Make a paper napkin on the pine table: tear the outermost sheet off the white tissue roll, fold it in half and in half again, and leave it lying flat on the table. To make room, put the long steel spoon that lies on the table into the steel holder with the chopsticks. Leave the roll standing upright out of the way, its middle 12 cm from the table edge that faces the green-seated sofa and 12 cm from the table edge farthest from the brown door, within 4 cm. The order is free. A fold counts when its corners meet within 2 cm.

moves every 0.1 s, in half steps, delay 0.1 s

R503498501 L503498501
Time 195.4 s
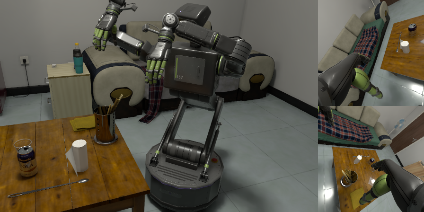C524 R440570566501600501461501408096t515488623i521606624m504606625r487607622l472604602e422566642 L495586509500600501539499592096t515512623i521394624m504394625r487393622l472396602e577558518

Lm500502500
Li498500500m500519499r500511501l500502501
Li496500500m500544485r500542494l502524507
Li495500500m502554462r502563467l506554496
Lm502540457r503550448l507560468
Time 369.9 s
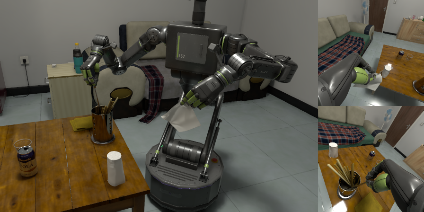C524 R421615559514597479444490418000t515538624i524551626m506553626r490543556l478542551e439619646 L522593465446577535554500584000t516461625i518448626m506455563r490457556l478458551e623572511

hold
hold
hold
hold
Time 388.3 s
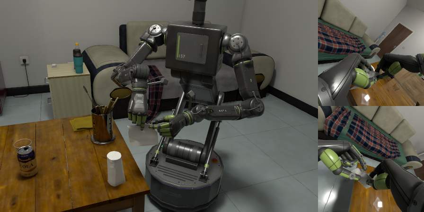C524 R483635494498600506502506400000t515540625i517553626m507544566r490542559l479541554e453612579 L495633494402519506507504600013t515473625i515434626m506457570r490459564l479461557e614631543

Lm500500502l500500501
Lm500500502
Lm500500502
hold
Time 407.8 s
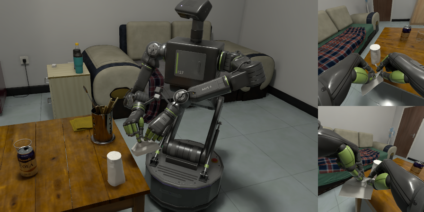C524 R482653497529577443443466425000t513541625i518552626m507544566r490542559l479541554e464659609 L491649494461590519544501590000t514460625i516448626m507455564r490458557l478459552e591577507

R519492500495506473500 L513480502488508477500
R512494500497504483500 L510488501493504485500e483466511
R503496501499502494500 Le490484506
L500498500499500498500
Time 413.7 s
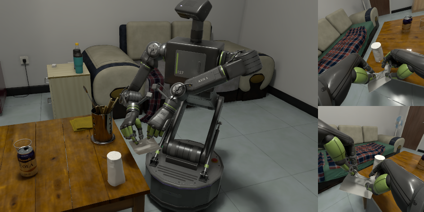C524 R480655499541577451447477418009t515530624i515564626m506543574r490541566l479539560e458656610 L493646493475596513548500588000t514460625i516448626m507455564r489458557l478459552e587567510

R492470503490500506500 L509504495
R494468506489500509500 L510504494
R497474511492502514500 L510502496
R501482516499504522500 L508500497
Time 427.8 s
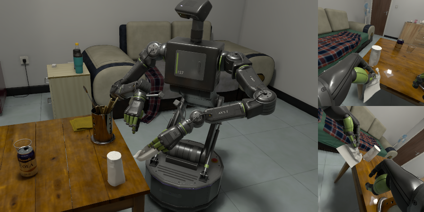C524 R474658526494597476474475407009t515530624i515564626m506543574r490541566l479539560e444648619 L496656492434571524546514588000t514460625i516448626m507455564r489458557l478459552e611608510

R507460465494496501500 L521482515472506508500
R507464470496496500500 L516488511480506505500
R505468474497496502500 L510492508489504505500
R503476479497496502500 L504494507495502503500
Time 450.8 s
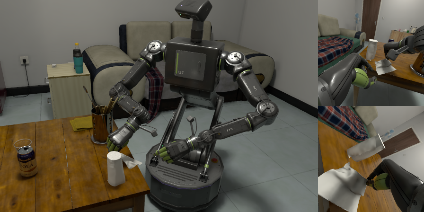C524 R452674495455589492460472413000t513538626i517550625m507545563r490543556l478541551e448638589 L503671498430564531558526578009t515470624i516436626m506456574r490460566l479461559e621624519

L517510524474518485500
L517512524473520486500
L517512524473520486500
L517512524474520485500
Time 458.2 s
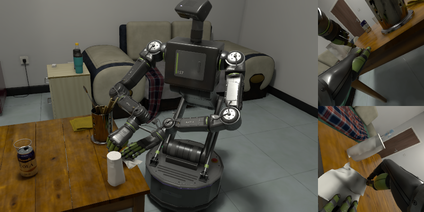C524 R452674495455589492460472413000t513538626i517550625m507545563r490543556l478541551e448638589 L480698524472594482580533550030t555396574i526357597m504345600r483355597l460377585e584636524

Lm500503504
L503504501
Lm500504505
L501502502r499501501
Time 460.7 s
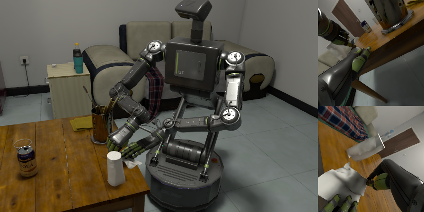C524 R452674495455589492460472413000t513538626i517550625m507545563r490543556l478541551e448638589 L480698523472594482580534550030t555396574i527357597m505346601r482356597l460377585e584637524

R498504497503506498500 Lm500509509r500499500
R497508492505508497500
R496512490508512497500
R494514490508514497500
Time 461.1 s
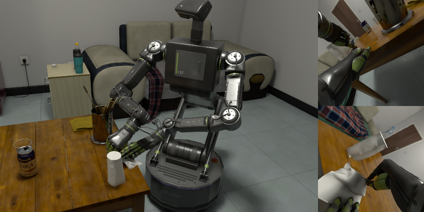C524 R451676494457590497455476414000t513538626i517550625m507545563r490543556l478541551e450638587 L480698523471594482580534550030t555396574i526357597m504346601r482355597l460377585e584637524

R495512491507512496500
R497510495505510497500
R499504498 Lm500509510
R502500499500502500500
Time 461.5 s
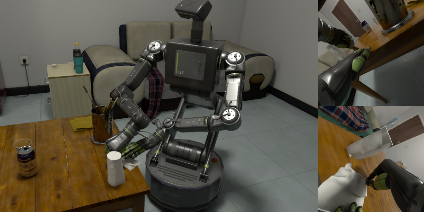C524 R450679493459591505447481417000t513538626i517550625m507545563r490543556l478541551e454638582 L480698523471594482580534550030t555396574i526357597m504346601r482355597l460377585e584637524

R500498500
hold
hold
hold
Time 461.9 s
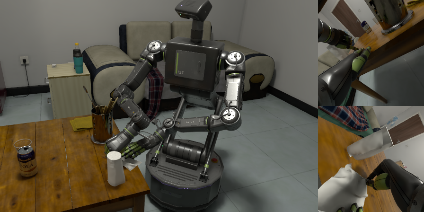C524 R450679492459591505447481417000t513538626i517550625m507545563r490543556l478541551e455638582 L480697524471594481580534550030t555396574i526357597m504346602r482355597l460377585e584637524

hold
R499498498 Lm500509509
R498498497
R497498495 Lm500509508
R497498495
R499498494
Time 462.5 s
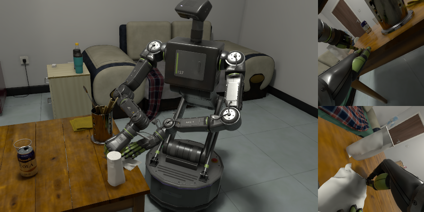C524 R449679492459591505447481417000t513538626i517550625m507545563r490543556l478541551e455638581 L480697523471594482580534550029t555396574i526357597m504346602r482355597l460377585e584637524

R500498496
R498498497
R498498497 Lm500509510
R497498495
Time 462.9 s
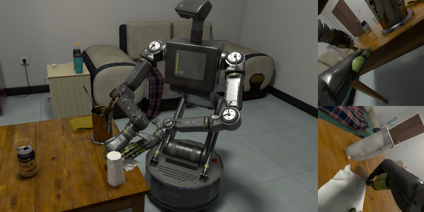C524 R449680490459591505447481417000t513538626i517550625m507545563r490543556l478541551e455637580 L480698523472594482580534550030t555396574i526357597m504346601r482355597l460377585e584637524

R499498494
R499498494 Lm501510510
R498496497
R498496497
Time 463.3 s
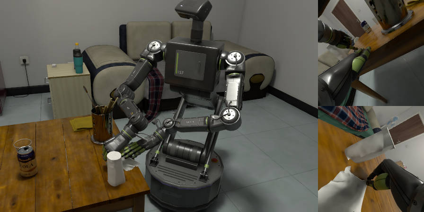C524 R448680489459591505447481417000t513538626i517550625m507545563r490543556l478541551e456637579 L480697524471594482580534550030t555396574i526357597m504346602r482355597l460377585e584637524

R497498495
hold
hold
hold
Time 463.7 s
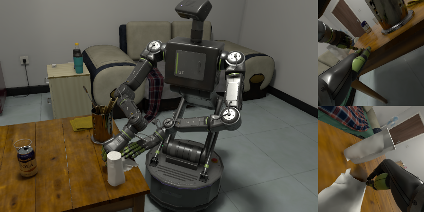C524 R448679488459591505447481417000t513538626i517550625m507545563r490543556l478541551e456636579 L480697523471594481580534550029t555396574i526357597m505347602r482355597l460377585e584637524

hold
L501498502500500500500
L503498501502500499500
L504498502504500495500
L506490501506500494500m500507507
L504478500504498495500m499506506
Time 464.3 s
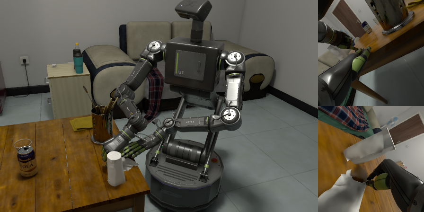C524 R448680488459591505447481417000t513538626i517550625m507545563r490543556l478541551e456636579 L480697523471594482580534550028t555396574i526357597m505349604r482355597l460377585e584637524

L503472493
L502472485502496496500m500501501
L501478476502494496500m500494494
L500486469502492496500m500493493
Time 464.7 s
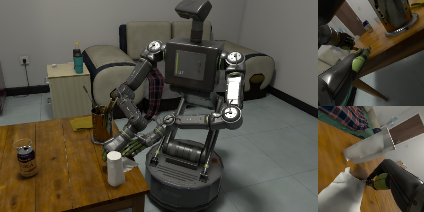C524 R448680488459591505447481417000t513538626i517550625m507545563r490543556l478541551e456636579 L481692522474595483580531552025t555396574i526357597m504354610r482355597l460377585e584633522

L500496469502492496500m500494494
L499502475503492498500e491490496
L499508479502494499500
L499512487
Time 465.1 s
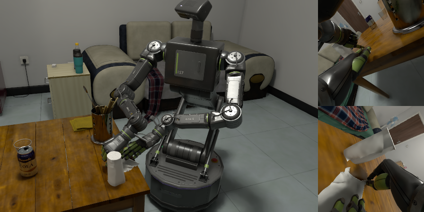C524 R448679488459591505447481417000t513538626i517550625m507545563r490543556l478541551e456636579 L480691515478596484577527558029t555396574i526357597m504347602r482355597l460377585e583631520

L499514494501500497500
L500512496
L501508497
L502504499
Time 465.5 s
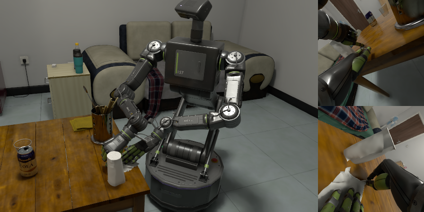C524 R448680488459591505447481417000t513538626i517550625m507545563r490543556l478541551e456636579 L480694513479597484577526558029t555396574i526357597m504347602r482355597l460377585e581631521

hold
hold
hold
L501500502
L501504502
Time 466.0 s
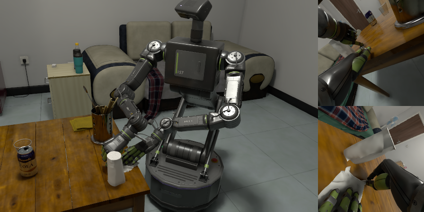C524 R448680488459591505447481417000t513538626i517550625m507545563r490543556l478541551e456636579 L480695513479597484577526558029t555396574i526357597m504347602r482355597l460377585e581632521

L501504502
L501506502
L500506500
L500506500502500499500m500502502
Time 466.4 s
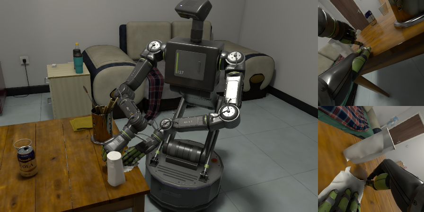C524 R448679488459591505447481417000t513538626i517550625m507545563r490543556l478541551e456636579 L480696513479596484577527558030t555396574i526356597m504345600r482354597l460377585e581632522

Lm500503503
L503506501
Lm500504504r501501500
hold
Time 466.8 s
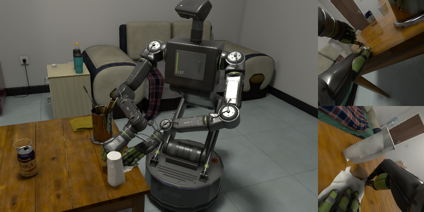C524 R448680488459591505447481417000t513538626i517550625m507545563r490543556l478541551e456636579 L480697513478596484577527558031t555396574i527356596m504344599r482354596l460377585e581633522

Li500501502m501505505r501502501
L503506501m501505506r500502502
Lm501506507
Li501501501
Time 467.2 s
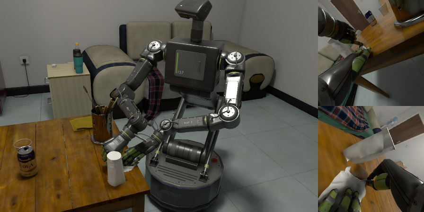C524 R448679488459591505447481417000t513538626i517550625m507545563r490543556l478541551e456636579 L480697513478596483577528558031t555396574i527356596m504345599r483355596l460377585e581633522

Li501500500m500507508r500502503
L504506502i500501500
Li500502501m500507508
Li500501501m501508509
hold
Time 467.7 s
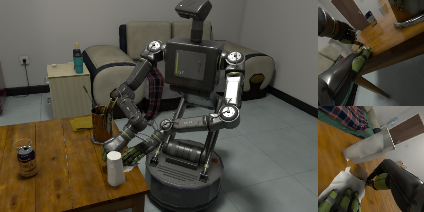C524 R448680488459591505447481417000t513538626i517550625m507545563r490543556l478541551e456636579 L480696513478596483577528558030t555396574i527356596m504345600r483355597l460377585e581633522

hold
L504508502m501508509
Lm501509509
Li499501500m501509510
hold
R501496502 Lr499502502
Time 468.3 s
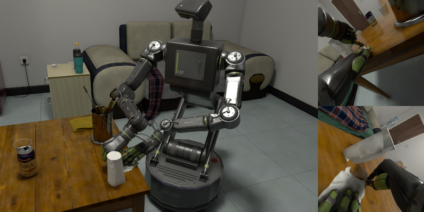C524 R448679488459591505447481417000t513538626i517550625m507545563r490543556l478541551e456636579 L480696513477596483576528558030t555396574i527357597m504345600r483355597l460377585e582633522

R502492503 Lm501510510
R503488508
R504486510499502498500 Lm501510510
R505484511
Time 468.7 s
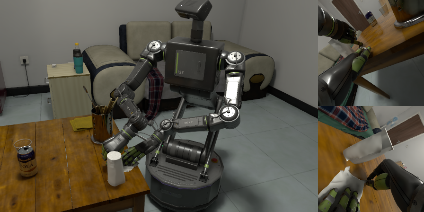C524 R448678489459591505447481417000t513538626i517550625m507545563r490543556l478541551e456636579 L479696513477596483576528558029t555396574i526357597m504346601r482356598l460377585e582633522

R506482513499502498500 Lm501510511
R507484515 Lr500501502
R508484514 Lm501511511
R509486515 Lm501509510
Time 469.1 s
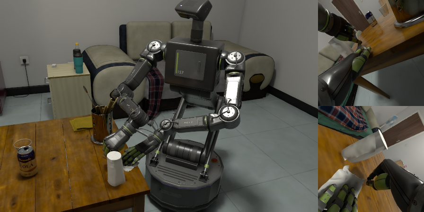C524 R449675491460592505446481418000t513538626i517550625m507545563r490543556l478541551e454637581 L480696513477596483576529558029t555396574i526357597m504346601r482356598l460377585e582633522

R511488517 Lm501510510r500501501
R509490518 L504508502
R509490518 Lm501509509
R509492518 Lm501510510
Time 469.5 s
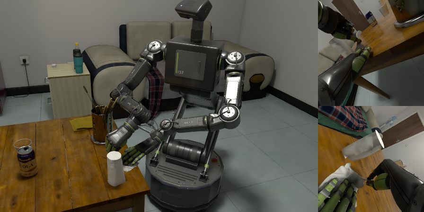C524 R451673495460592505446481418000t513538626i517550625m507545563r490543556l478541551e453637583 L479696513477596483576529558029t555396574i526357597m504346601r482355598l460377585e582633522

R511494517 Lm501511511
R511496517
R508498514 L504506502m501512511
R506500510
